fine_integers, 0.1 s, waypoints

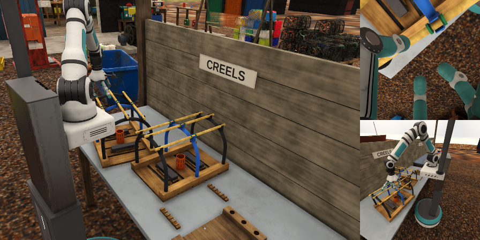R 375 441 356, 0 0 -100, -96 30 0, 48, tips 0 -32 147, 113 -37 129, 19 26 147, -18 26 146, -112 -36 129. Base. Camera -328 -1001 967, 62 64 -45, 73 -68 3
37502,44113,35560,-18626,25287,1,4809,0,-3241,14683,11272,-3661,12927,1904,2599,14682,-1840,2558,14633,-11246,-3622,12924,0,0,0

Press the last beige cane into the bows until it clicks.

37480,44135,36558,-18648,25306,-13,4983,0,-3248,14708,11281,-3674,12955,1951,2669,14679,-1944,2683,14605,-11286,-3624,12889,-30,48,1
